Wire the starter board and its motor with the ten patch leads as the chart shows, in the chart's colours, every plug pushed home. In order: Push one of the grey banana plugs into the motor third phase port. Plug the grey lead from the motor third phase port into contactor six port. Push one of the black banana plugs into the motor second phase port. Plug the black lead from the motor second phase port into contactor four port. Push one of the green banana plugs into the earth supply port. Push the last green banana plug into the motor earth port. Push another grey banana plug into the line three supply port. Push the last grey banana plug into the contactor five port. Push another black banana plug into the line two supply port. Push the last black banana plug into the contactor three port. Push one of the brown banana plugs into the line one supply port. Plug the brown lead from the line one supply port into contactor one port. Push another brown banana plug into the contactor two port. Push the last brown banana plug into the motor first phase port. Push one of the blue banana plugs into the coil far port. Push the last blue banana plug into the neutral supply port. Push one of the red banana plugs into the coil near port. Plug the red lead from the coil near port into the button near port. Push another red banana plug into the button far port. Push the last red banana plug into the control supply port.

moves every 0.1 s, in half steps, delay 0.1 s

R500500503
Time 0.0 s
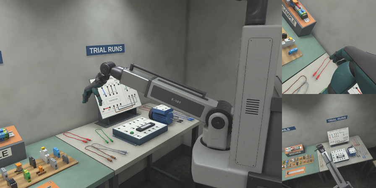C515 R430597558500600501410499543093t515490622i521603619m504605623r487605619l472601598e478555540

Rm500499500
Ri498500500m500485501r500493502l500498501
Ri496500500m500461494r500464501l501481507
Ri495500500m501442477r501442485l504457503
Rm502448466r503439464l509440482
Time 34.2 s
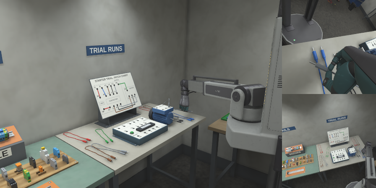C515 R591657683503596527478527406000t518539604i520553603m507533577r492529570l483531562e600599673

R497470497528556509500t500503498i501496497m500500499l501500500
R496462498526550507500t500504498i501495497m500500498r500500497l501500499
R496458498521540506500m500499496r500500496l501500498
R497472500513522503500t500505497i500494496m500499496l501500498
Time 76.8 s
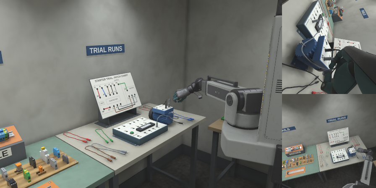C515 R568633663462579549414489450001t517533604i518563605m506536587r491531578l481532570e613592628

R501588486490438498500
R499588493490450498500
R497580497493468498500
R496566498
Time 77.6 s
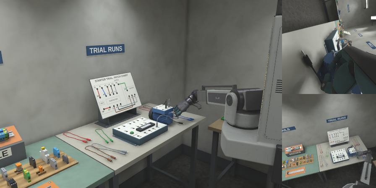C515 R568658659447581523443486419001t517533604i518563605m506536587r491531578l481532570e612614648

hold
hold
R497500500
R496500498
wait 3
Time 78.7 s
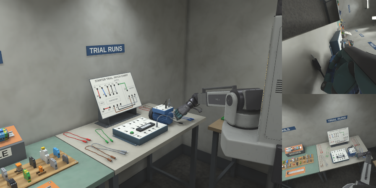C515 R569666656447582523444486419001t517533604i518563605m506536587r491531578l481532570e612619646

R500522500
R500514500
R497508500
hold
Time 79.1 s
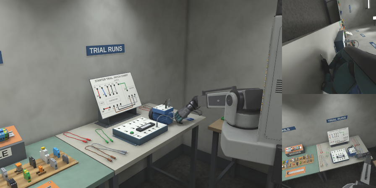C515 R570670656447582523444486419001t517533604i518563605m506536587r491531578l481532570e613624645

R497502500i500498499
Rt501503501i500495499
Rt501504501
Ri500496499
Rt501503500i501495499
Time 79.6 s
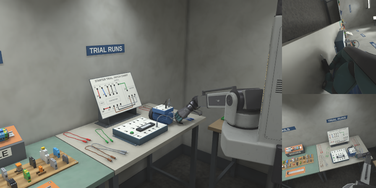C515 R570670656448582523444487418000t516536604i519558604m506536587r491531578l481532570e612624645

Rt501502500
Rt501502500i501496499
Rt501503500i501496498
Rt501503500i500500499
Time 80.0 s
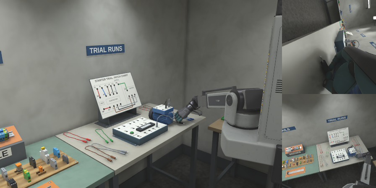C515 R570670656448582523444487418000t517539604i520554603m506536587r491531578l481532570e612624645

R497498500t501503500
R498498501t501503500
R506500508t500503500
R514502514i500500501
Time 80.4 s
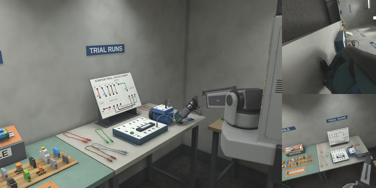C515 R570670656448582523444487418000t517541604i520555603m506536587r491531578l481532570e612624645

R522502521
R527502524t500502500
R530502525
R529502523
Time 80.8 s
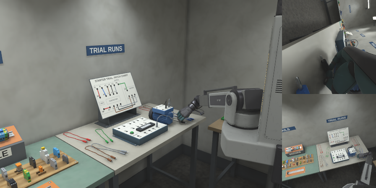C515 R575670660447582523444486418000t517543604i519556604m506536587r491531578l481532570e616624649

R525502518t501497499i500499499
R520502515t501498498i500498498l501500500
R509502508t501496499i500500499
R503502503t500494502i499504501
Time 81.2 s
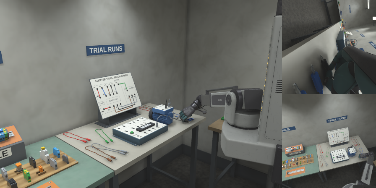C515 R581671664447582523444486419000t517541603i519555603m506536587r491531578l481532570e621625653

Rt500493501i499507502
Rt500493502i499507502
Rt500493501i499505501
Ri499504501
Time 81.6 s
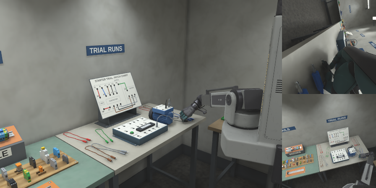C515 R581670664448582523444487418000t517536603i519562604m506536587r491531578l481532570e622625653

Rt501495502
R497500500
R497492500
R498478501i500499499
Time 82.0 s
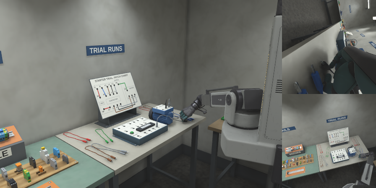C515 R581670664448582523444487418003t517532604i518565605m506536587r491531578l481532570e622624653

R498458501t501500500i500498499
R497446500t500502500
R496462501i500499500
Rt499502499
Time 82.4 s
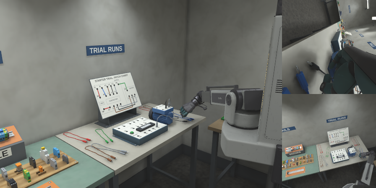C515 R581661664448582523444487419003t518531605i518563604m506536587r491531578l481532570e622618653

hold
hold
hold
hold
R493488503496498483500
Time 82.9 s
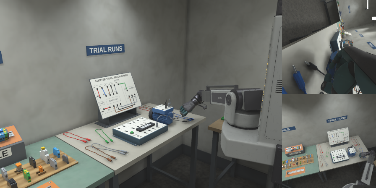C515 R581661664448582523444487418002t517533604i518563604m506536587r491531578l481532570e622616653

R485478507491492463500
R478484508488488448500
R479494509488486438500
R479500509487486433500
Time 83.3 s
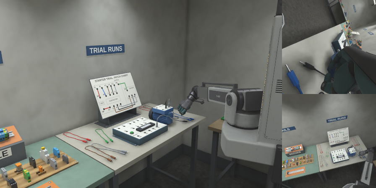C515 R579658665467593516446495416002t517533604i518563604m506536587r491531578l481532570e611608658

R479504509487486433500
R481514508489488445500
R484520505492492458500
R491516502496496475500
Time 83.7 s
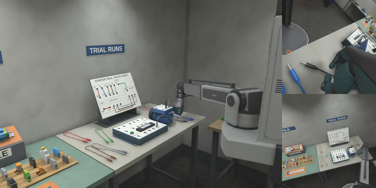C515 R577660667511599506456511411001t517533604i518563604m506536587r491531578l481532570e587605666

hold
hold
hold
R503506495
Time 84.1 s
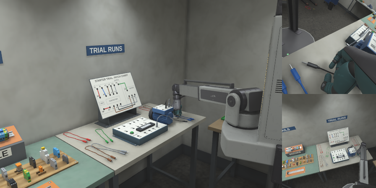C515 R577662667522597505459514410001t517533604i518563604m506536587r491531578l481532570e581607667

R508512488
R510516484
R510516484499498498500
R510516484
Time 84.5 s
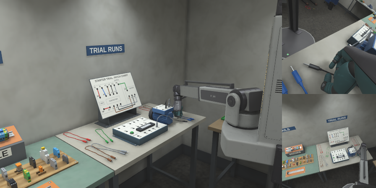C515 R578664665522597505459514410001t517533604i518563604m506536587r491531578l481532570e583609665

R510518487
R508520491
R505522493
R500520497
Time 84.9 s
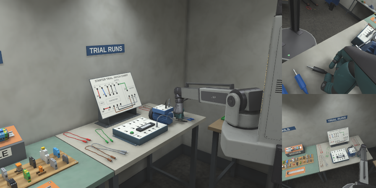C515 R580667662522597504459513410001t517533604i518563604m506536587r491531578l481532570e585612663

R500516500
R498512501
R498510501
hold
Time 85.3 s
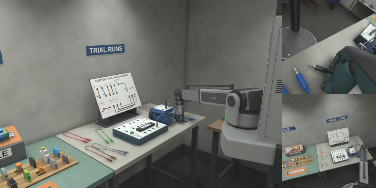C515 R581671662523597504459513410001t517533604i518563604m506536587r491531578l481532570e585615663

hold
Ri500500501
Rt500504501i500497501
hold
Rt500504500i500497501
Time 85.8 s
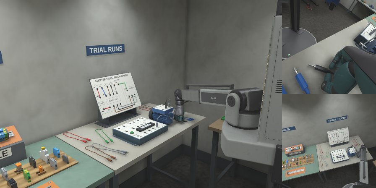C515 R581672662522597504459513410000t517535604i519560603m506536587r491531578l481532570e585616663

Rt500503500i500496500
R498504501
Rt500502500i500496499
Rt500502500i500496499
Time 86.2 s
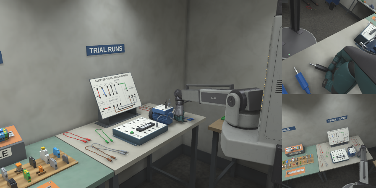C515 R581672662522597504459513410000t517538604i519556603m506536587r491531578l481532570e585616663

Rt500503500
Rt500503501i501496499
Rt500503501i501496499
Rt500503501i501495498
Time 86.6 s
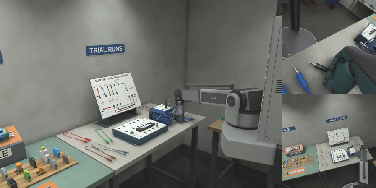C515 R581672662522597504459513410000t517540603i520554603m506536587r491531578l481532570e585616663

hold
Rt500501500i500499498
Rt500501499i500496497m500500499r500500499
Rt501504497i501494495m500499496r500499496l501499497
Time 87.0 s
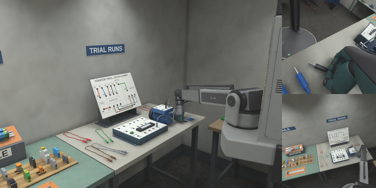C515 R581672662522597504459513410000t517540604i520553604m506536587r491531578l481532570e585616663

R497502500t501506497i502492495m500498496l502499496
R498496501m500498496r500499496
R498488501t500505498i501495496m500498496r500499496l502500496
R500480500t500503499i501496497m500498496r500499496l502500496
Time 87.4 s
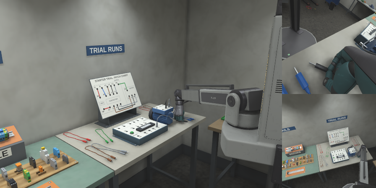C515 R581671662523597504459513410000t518540603i520552602m506534582r491530575l483531566e585616663

R499474498t500502500i501497498m500499496r500499496
R497472500m500499496r500499496l501500497
R497474500m500500497r500500496l500500499
R498484501
